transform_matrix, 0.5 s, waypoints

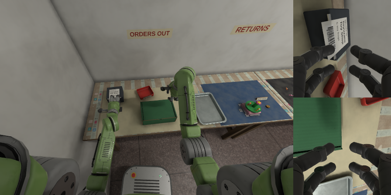R 565 -146 970, 32 5 -95, 94 14 32, 22, tips 18 -19 147, 18 19 147, -18 19 147, -18 -19 147. L 553 226 916, 90 14 -42, 42 -3 90, 23, tips 19 20 146, 18 -19 147, -18 -20 147, -18 20 146. Base. Camera 105 2 1570, 59 2 -81, 3 -100 0
right matrix: -0.149 0.935 0.321 0.565 0.989 0.142 0.045 -0.146 -0.003 0.324 -0.946 0.970; gripper: 0.022; thumb: 0.018 -0.019 0.147; index: 0.018 0.019 0.147; middle: -0.018 0.019 0.147; ring: -0.018 -0.019 0.147
left matrix: -0.117 0.425 0.898 0.553 0.989 -0.033 0.145 0.226 0.091 0.905 -0.416 0.916; gripper: 0.023; thumb: 0.019 0.020 0.146; index: 0.018 -0.019 0.147; middle: -0.018 -0.020 0.147; ring: -0.018 0.020 0.146
base: 0.000 0.000 0.000

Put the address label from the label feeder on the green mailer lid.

right matrix: -0.148 0.933 0.328 0.569 0.989 0.141 0.045 -0.151 -0.005 0.331 -0.944 0.972; gripper: 0.021; index: 0.018 0.020 0.147
left matrix: -0.181 0.336 0.924 0.547 0.983 0.064 0.170 0.245 -0.002 0.940 -0.342 0.915; gripper: 0.024; index: 0.018 -0.020 0.147; ring: -0.018 0.020 0.147
